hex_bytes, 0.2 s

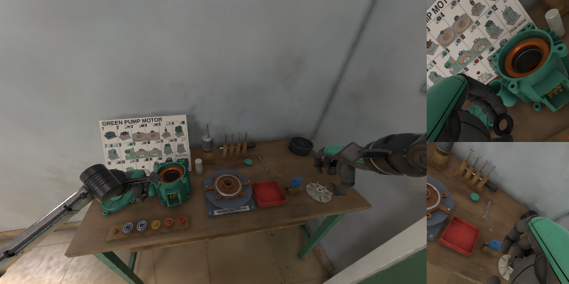R 277 316 260, 0 100 0, -3 0 100, 18, tips 17 24 107, 17 70 108, 6 44 74, -10 41 66, -22 39 59. L -243 460 324, -1 100 1, 16 1 -99, 23, tips 15 -27 124, 23 -66 125, 6 -64 125, -10 -43 56, -22 -42 51. Base. Camera 632, 0 59 80, 100 1 0

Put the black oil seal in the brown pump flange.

800800800800800800CE1800800800800800800800800800800800800800800800A4E7717FE800800800EA6800800800800800800800800800800800800800800800800800800
